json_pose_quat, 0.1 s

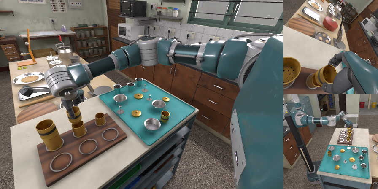R 651 -47 161, 0 1 -100, 71 -71 0, 46, tips 15 16 124, 24 77 125, 7 77 125, -10 42 56, -22 42 51. Base. Camera 207 234 559, 33 -76 -56, -90 -43 5
{"arm": {"position": [0.651, -0.047, 0.161], "rotation": [0.003, -0.924, -0.382, -0.001], "gripper": 0.046, "thumb": [0.015, 0.016, 0.124], "index": [0.024, 0.077, 0.125], "middle": [0.007, 0.077, 0.125], "ring": [-0.010, 0.042, 0.056], "little": [-0.022, 0.042, 0.051]}, "base": [0.000, 0.000, 0.000]}

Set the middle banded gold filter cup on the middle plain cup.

{"arm": {"position": [0.650, -0.047, 0.157], "rotation": [0.004, -0.924, -0.382, 0.002], "gripper": 0.032, "thumb": [0.016, 0.033, 0.121], "index": [0.023, 0.068, 0.124], "middle": [0.006, 0.068, 0.123], "ring": [-0.011, 0.042, 0.056], "little": [-0.021, 0.042, 0.051]}}
